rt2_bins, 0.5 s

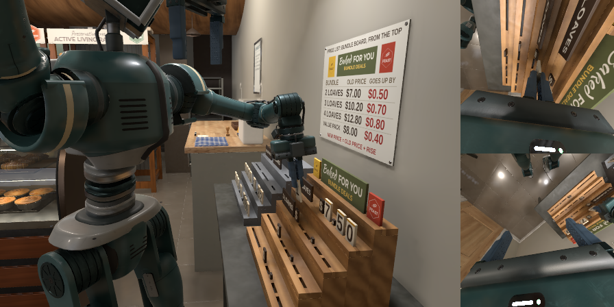R 301 -81 1343, 0 0 -100, 0 100 0, 110. L 412 232 1037, 17 -2 -99, 85 50 14, 5. Base. Camera 571 -542 1288, -41 89 -22, 91 42 0

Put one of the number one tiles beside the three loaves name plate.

0 128 128 128 128 128 128 0 139 113 94 128 128 128 255 128 128 128
